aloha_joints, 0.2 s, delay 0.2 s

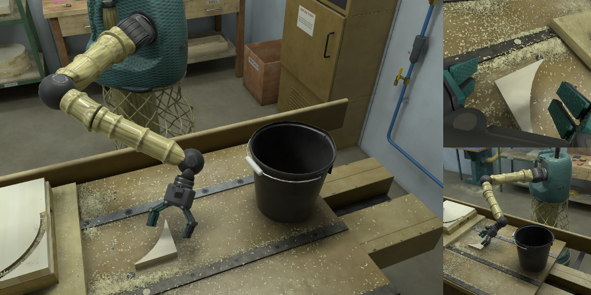R joints 137 82 22 96 42 83 113, 603 -892 82, 2 -77 -63, -100 -2 -1, 112. Torso joints 712. Camera 1071 -1538 1052, -32 71 -63, 91 40 0
[2.388, 1.436, 0.385, 1.679, 0.736, 1.445, 1.967, 1.00, 0.712]

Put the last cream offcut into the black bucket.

[2.346, 1.416, 0.378, 1.644, 0.753, 1.397, 1.988, 1.00, 0.712]
